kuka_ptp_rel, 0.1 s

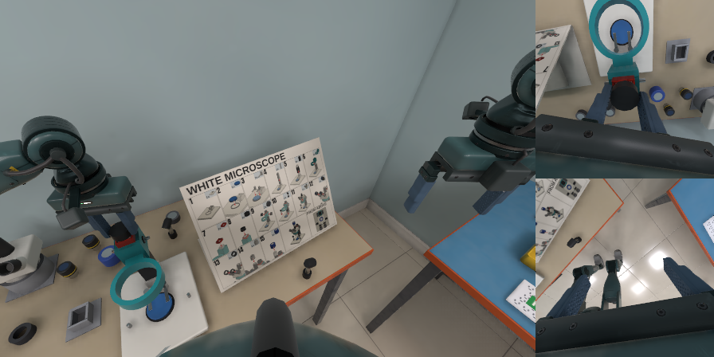R joints 85 69 -67 120 -82 107 -128, 369 -297 330, 0 1 -100, 0 -100 -1, 110. L joints 54 69 -51 121 -97 101 -122, 374 312 234, 0 0 -100, -19 98 0, 39. Torso joints 455. Base. Camera 113 2 611, 75 2 -66, 2 -100 0

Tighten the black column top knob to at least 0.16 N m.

L: GRIP(31.8)
